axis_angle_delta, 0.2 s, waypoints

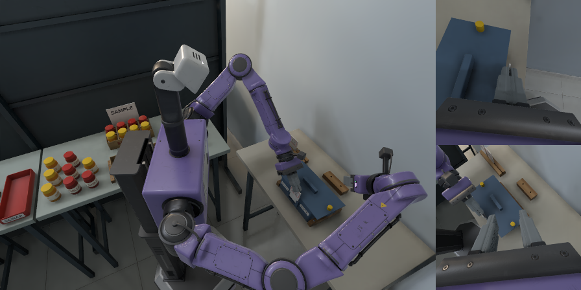R 608 -82 312, 4 67 -74, 100 -6 0, 38. L 488 22 123, 32 -67 -67, -90 -43 0, 2. Base. Camera 202 -537 934, -3 71 -70, 100 1 -3

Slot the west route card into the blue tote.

right position: 0.0 0.0 0.0
left position: 0.0 0.0 -0.7; gripper: 0.0
base: 0.0 0.0 0.0
